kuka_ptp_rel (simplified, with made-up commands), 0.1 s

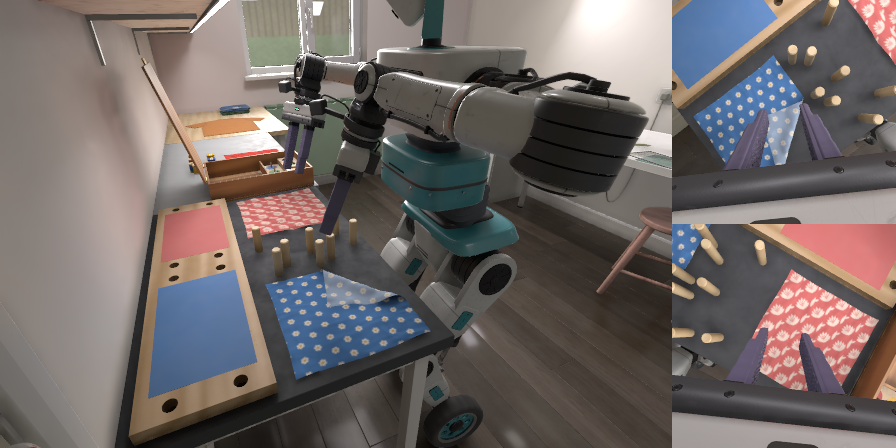R joints 98 59 -87 141 83 -82 58, 367 -167 163, 31 14 -94, 42 -91 0, 45. L joints 97 59 -86 141 -97 82 -122, 366 167 163, 31 -14 -94, -42 -91 0, 46. Torso joints 317. Base. Camera 523 722 475, -26 -84 -49, -95 31 -3

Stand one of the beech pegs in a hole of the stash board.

R: PTP_REL {A1 -0.23, A2 -0.52, A3 0.03, A4 0.30, A5 -0.03, A6 0.32, A7 -0.62}
